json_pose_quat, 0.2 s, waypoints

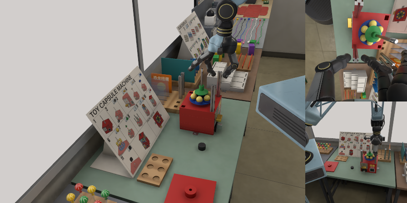R 623 71 241, 4 3 -100, 66 75 5, 28, tips 0 -27 176, 30 124 157, 0 25 178, -30 124 157. Camera -342 672 785, 82 -24 -52, -32 -94 -7
{"arm": {"position": [0.623, 0.071, 0.241], "rotation": [0.015, 0.354, 0.935, 0.021], "gripper": 0.028, "thumb": [0.000, -0.027, 0.176], "index": [0.030, 0.124, 0.157], "middle": [0.000, 0.025, 0.178], "ring": [-0.030, 0.124, 0.157]}}

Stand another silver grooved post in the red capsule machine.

{"arm": {"position": [0.625, 0.072, 0.269], "ring": [-0.030, 0.124, 0.158]}}
